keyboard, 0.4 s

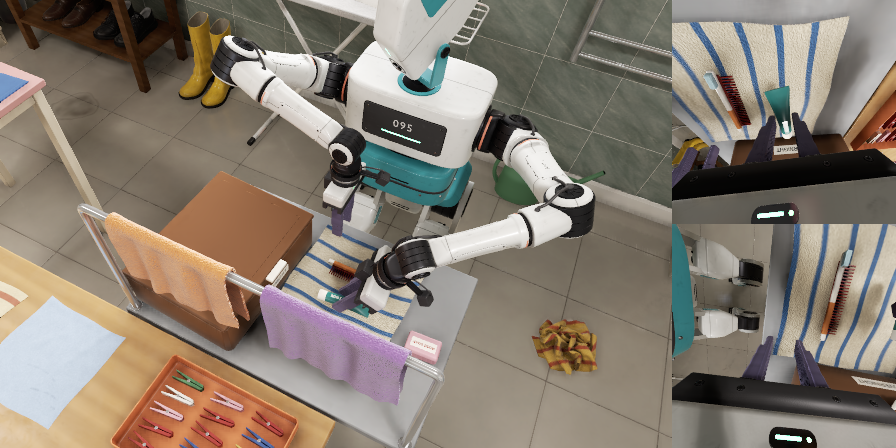R 52 1004 770, 0 100 0, -44 0 -90, 40. L 51 999 557, -47 87 15, -35 -2 -94, 30. Base. Camera 1066, 3 79 61, 100 -4 0

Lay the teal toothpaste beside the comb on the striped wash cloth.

R> a9 f3 w15 L> d13 f2 w55 i4 e4 l2 x2
